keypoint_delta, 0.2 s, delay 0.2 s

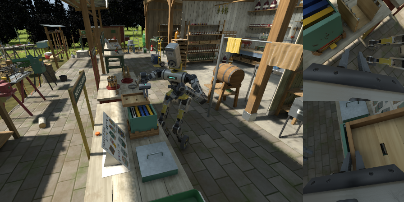R -58 600 1259, 14 80 -59, -97 -1 -24, 13. L 155 651 1261, -48 81 33, 57 0 82, 26. Base. Camera 901, -1 46 89, 100 1 0

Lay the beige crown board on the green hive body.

R559523436485500495512499501 L500500500 B500500500
